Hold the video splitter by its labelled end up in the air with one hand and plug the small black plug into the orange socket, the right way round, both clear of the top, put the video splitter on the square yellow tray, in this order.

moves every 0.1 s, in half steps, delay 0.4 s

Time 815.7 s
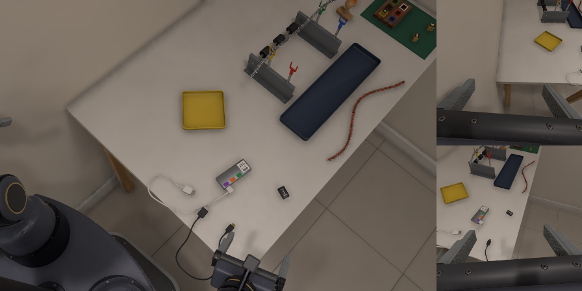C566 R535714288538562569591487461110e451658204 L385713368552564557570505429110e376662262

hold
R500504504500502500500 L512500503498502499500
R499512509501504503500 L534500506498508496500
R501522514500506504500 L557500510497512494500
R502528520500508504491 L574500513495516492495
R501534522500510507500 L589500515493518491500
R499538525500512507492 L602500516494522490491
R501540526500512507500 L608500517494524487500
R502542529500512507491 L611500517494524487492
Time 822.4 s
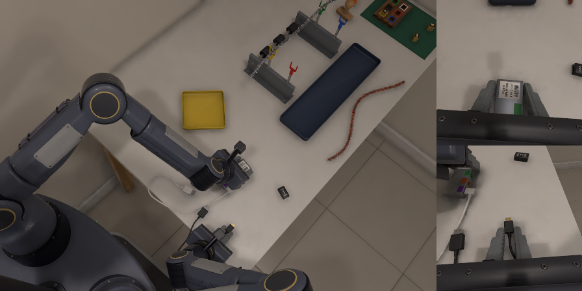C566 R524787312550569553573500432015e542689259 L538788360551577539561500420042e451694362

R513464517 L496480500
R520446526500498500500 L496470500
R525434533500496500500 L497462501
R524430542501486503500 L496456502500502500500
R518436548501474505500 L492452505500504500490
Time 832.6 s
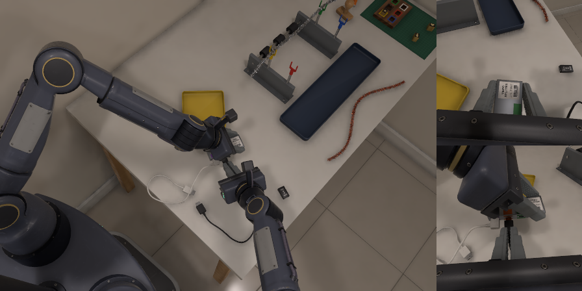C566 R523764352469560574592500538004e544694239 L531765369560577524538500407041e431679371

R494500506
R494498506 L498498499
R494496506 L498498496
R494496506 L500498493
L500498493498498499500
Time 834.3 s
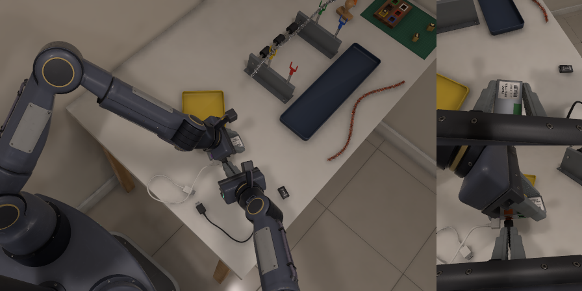C566 R523764352469560574592500539004e545694239 L531765369560576524538500407041e431679371

R497498505 L499498495
L500498493
R495498504
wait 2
R497498501 L499496495
R500498496 L498496496
R501498494 L497498498
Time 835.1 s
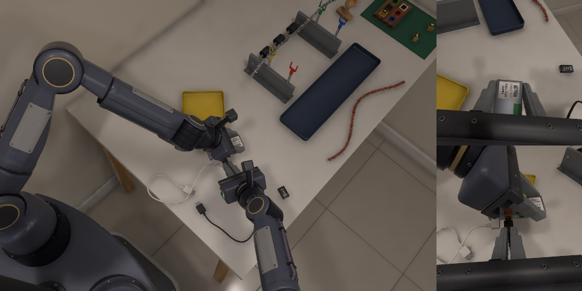C566 R523764352469560574592500539004e544694239 L531765370560577525538500407041e431679371

hold
L497498501502500501500
R496498502
hold
hold
hold
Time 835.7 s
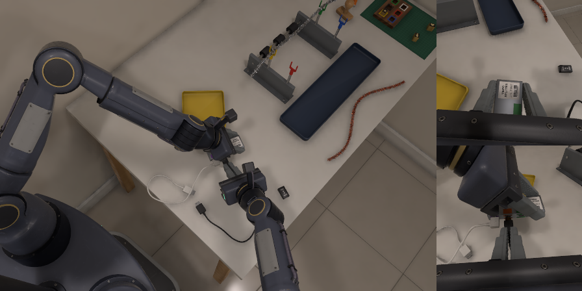C566 R523764352469559574592500539004e545694238 L531765369560576524538499408041e431679371

R497498501
R496498502
hold
R496498502 L498498496498500499500
R495498504 L499498495
R494498506502500501500 L500498493
L500496493498498499500
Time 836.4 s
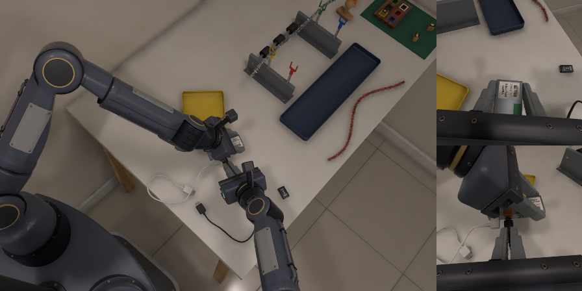C566 R523764352469560574592500539004e545694238 L531765369559577525538501408041e431679371

hold
hold
R495498504 L500498493
hold
R494498506 L501498491
R493498508503500499500 L502496489
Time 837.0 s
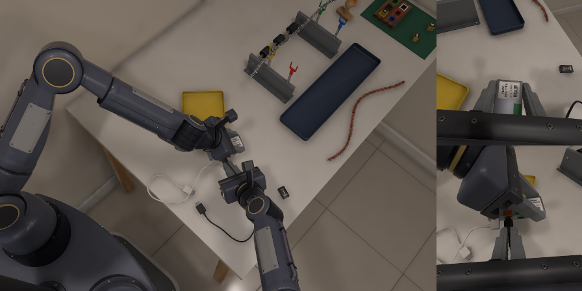C566 R523764353469559574592500539004e545694239 L531765369559577525538500408041e431679371

R491496511 L504496486497498498500
R490496513 L504496481495498497500
R489496514 L504496481
R488496516504498500500 L505496480494498499500
R489498514
hold
R490498513503500502500
hold
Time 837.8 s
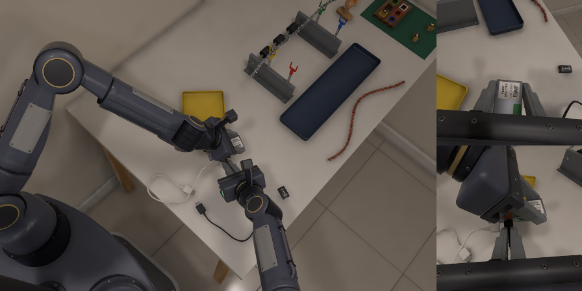C566 R522764354469560574592500539004e545694240 L531765369560576525538500408041e431679371

hold
R492498509 L503496483
R494498506503500499500 L500496488497498498500
R495498504500500500500 L500496493498500499500
R499498502 L497496498500500500500
R500498500500500500500 L496498500500500500500
L495498501
hold
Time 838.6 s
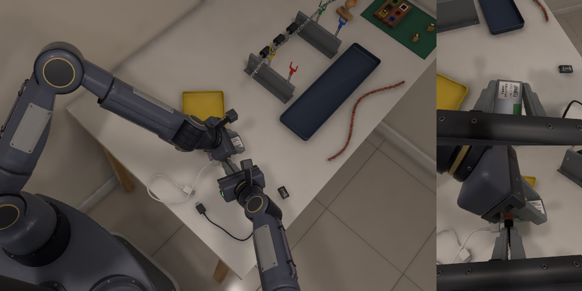C566 R522764354469559574592500539004e545694240 L531765369559577525539500408041e431679371

hold
hold
R500500500500502500518 L496498500
L497498498
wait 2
R498498499
R499496497
R504490489
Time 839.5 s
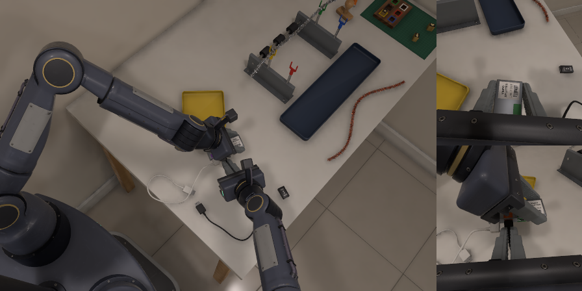C566 R522764354469559574592500539004e545694240 L531765369559577525539500408041e431679371

R509480477 L495498501
R511472465e490494457 L492498509500494500500
R517464459501498498511 L486500520500486500500
R527460453 L483502529500478500500
R535458453500500500500 L476504537500472500500
R535462460 L472504544500466500500
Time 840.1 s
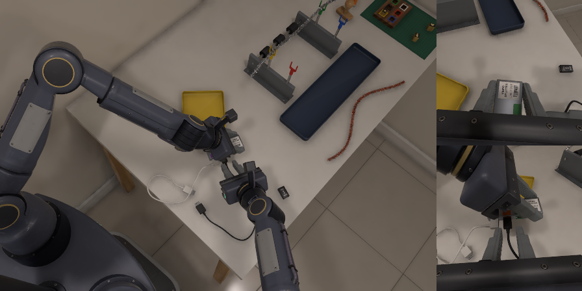C566 R524761351469559574592500538022e544693237 L531765369559577525539500408041e431679371

R533470468 L469504549500462500500
R528476477 L468504551501460498500
R520482482 L467506552500458500500
R508488491 L464506553500458500500
L465504551500460500500
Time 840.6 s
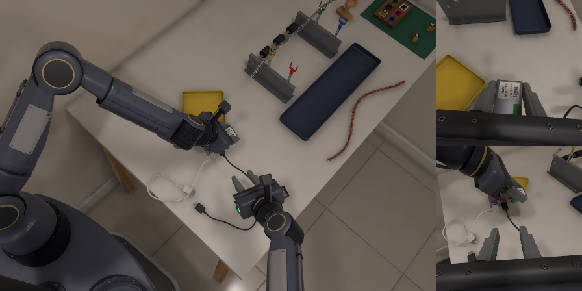C566 R532752340469559574592500538033e539690224 L526766379552577538559500419041e431678370

L463504550500460500500
L464506549500460500500
L466506550500460500500
L464504549500460500500
L465504547500460500500
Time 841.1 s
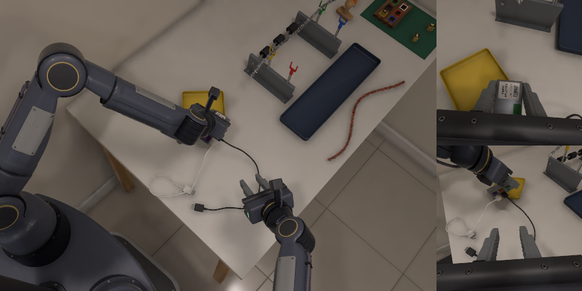C566 R536749337469559574592500538033e537689220 L518768392535577554584500446041e433679369

L464506549500462500500
R498498499 L463510550500462500500
L462516549500464500500
L466528545500474500500
L471542541500484500500
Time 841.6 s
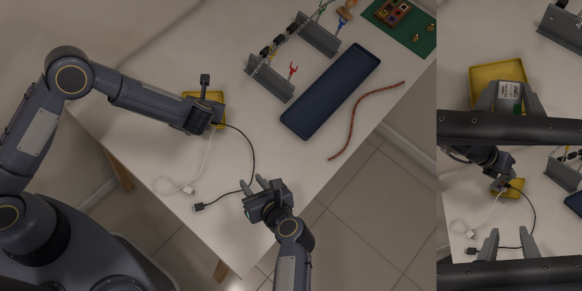C566 R536749337469559574592500538033e537689220 L510770404516577562597500476041e435682370

L479540532
L486530520
L492514509
L496504502
hold
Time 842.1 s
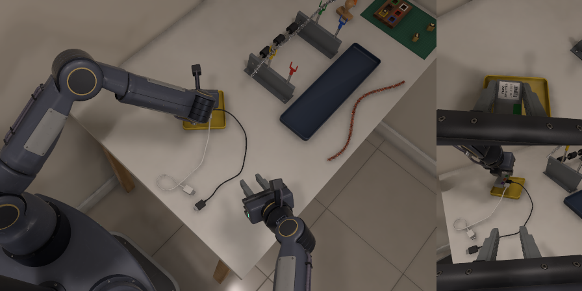C566 R536749337469559574592500538033e537690220 L502777417498577564600500503041e437688372

hold
L497506498
L498512496501500498500
L498518496
L498518496
L497516498
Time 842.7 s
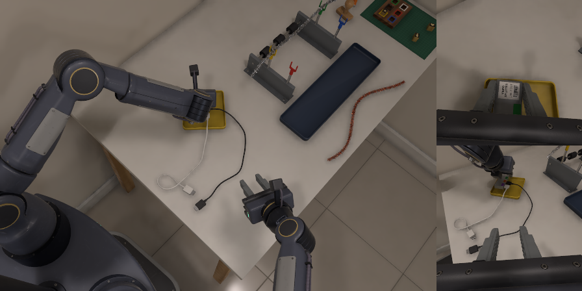C566 R536749337469559574592500538033e537690220 L501780419498577564600500503041e437690374

L497512501
L497508501
L497506501
hold
L497502501
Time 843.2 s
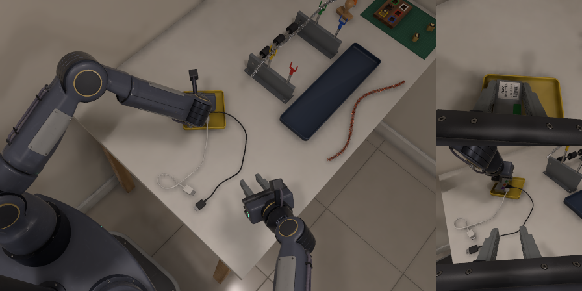C566 R536749337469559574592500538033e537690220 L501784418499577564600499503041e439692374

hold
hold
L497500501502498501514
hold
hold
hold
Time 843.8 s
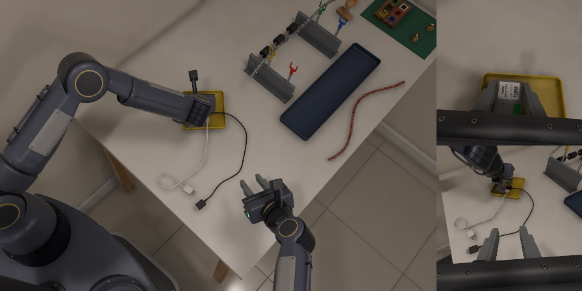C566 R536749337469559574592500538033e537690220 L501786418499577564600499503041e439693375

hold
hold
hold
hold
hold
hold
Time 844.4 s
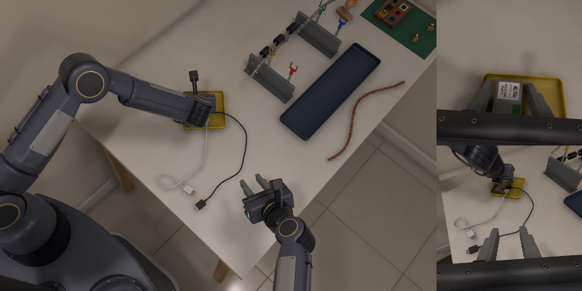C566 R536749337469559574592500538033e537690220 L501786418498577564600500503055e439694374

L498488496
L497472489
L496454479
L494442466
L491438453
L485440435
L480448428
L480456432e482462483
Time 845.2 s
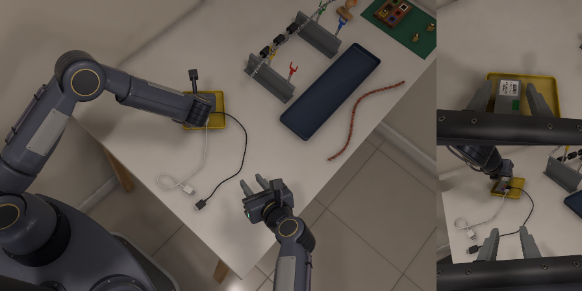C566 R536749337469559574592500539033e537690220 L500780416498577564600500503055e438690373

L483468446500500500500
L487476460
L490484473
L494492487
hold
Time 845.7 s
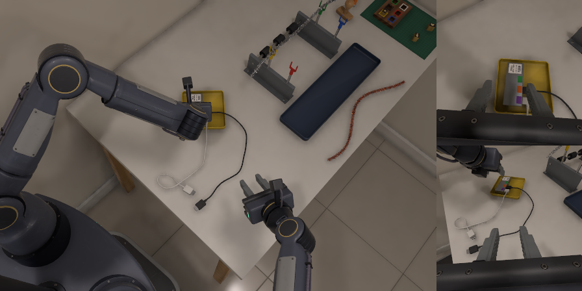C566 R536749336469559574592500539033e537690220 L497767401499577564600499503055e433678368

hold
hold
hold
hold
hold
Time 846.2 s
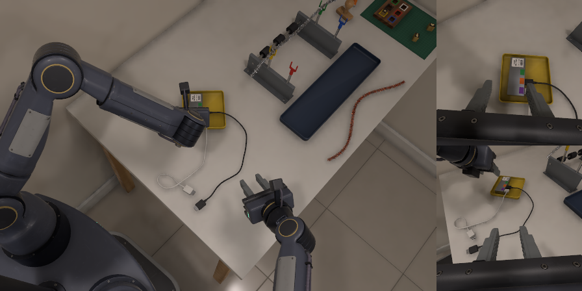C566 R536749337469559574592500538033e537690220 L495764395498577564600499503055e432675366

hold
hold
hold
hold
hold
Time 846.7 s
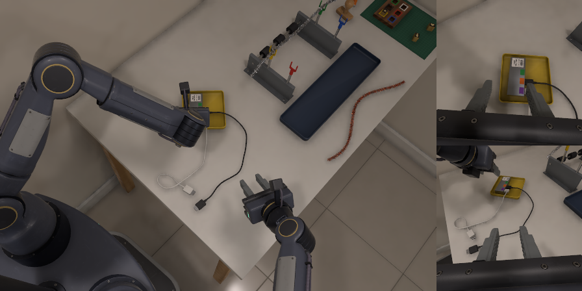C566 R536749337469559574592500538033e537689220 L495764395498577564600500503055e432675366

done
